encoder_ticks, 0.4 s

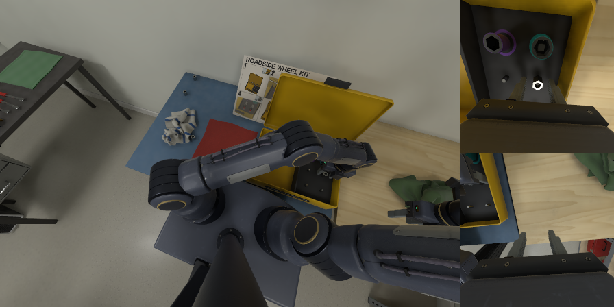R joints 14 7 -43 114 -9 45 -51, 239 -498 212, 0 0 -100, 1 -100 0, 46. L joints -56 93 -1 43 -11 62 64, 374 -315 58, 0 0 -100, 1 -100 0, 43. Torso joints 576. Base. Head 21 67. Camera 27 17 786, 37 14 -92, 35 -94 0
2209,2130,1557,3343,1947,2554,1462,46,1407,3103,2033,2532,1925,2753,2772,43,576,0,0,2048,2282,2809

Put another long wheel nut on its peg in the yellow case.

2209,2129,1557,3344,1946,2554,1464,46,1407,2979,2026,2656,1924,2751,2772,46,577,0,0,2048,2282,2809
